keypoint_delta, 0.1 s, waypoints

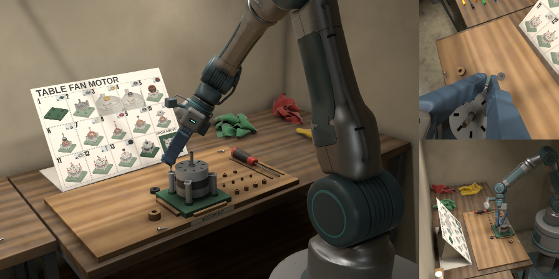R -115 458 1092, -54 83 -15, 2 19 98, 7. Base. Camera 579, -1 35 94, 100 2 0

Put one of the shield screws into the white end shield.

R499500500502502501503502501 B500500500
